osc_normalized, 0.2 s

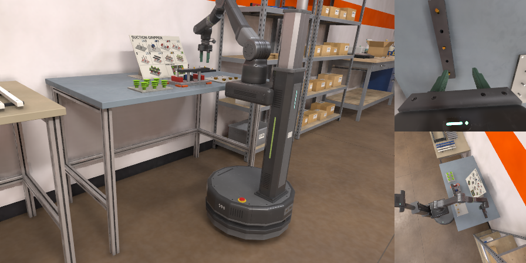R 677 -227 945, 0 0 -100, -100 2 0, 58. Base. Camera -880 1415 1153, 66 -68 -33, -70 -71 5

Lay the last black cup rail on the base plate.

[0.119, -0.161, -0.053, -0.003, 0.001, 0.007, -0.05, 0.000, 0.000, 0.000]
